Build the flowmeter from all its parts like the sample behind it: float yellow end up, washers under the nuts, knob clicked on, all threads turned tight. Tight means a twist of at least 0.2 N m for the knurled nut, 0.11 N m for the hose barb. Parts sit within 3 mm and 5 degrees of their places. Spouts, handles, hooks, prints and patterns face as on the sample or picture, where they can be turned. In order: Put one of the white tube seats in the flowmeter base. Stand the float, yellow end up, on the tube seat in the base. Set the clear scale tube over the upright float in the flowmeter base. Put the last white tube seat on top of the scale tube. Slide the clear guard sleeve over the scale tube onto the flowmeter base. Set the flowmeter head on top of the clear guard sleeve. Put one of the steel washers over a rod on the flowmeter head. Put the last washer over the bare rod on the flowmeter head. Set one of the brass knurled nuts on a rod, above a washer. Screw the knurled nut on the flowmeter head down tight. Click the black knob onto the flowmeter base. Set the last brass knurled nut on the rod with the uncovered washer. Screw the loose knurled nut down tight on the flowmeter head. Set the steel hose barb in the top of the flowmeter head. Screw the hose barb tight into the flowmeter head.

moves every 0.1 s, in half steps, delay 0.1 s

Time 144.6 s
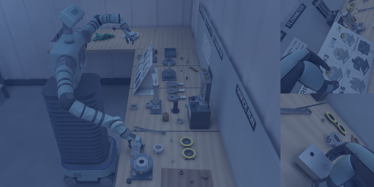C535 R483784519500600500599500488051t513507604i520571605m505571605e395705526 L471712726500600500415500552017t512481604i512441605m506463562e402686790

Rt500505500i500501500m500501500
Rt500505500i500498500m500497500
Rt501519497i499491499m500491498
Rt502530493i499484498m499484496
Rt503533491i499482497m499483495
R498490500t503534490i499481497m499481495
R498480500
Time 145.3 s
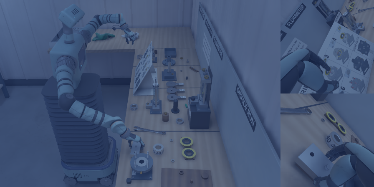C535 R483784519500600500599500488044t513512604i520568605m505568605e395705526 L471712726500600500415500552017t512481604i512441605m506463562e402686790

R499462504
R498442513
R500432533
R500436559500498500500
R499444579
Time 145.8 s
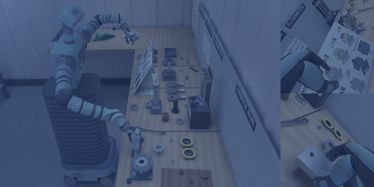C535 R483772523501600500599499488044t513511605i520568605m505568605e393698525 L471712726500600500415500552017t512481604i512441605m506463562e402686790

R500448591500498500500
R500448595
R501448597500498500500
R503448597
R506448596502496502500
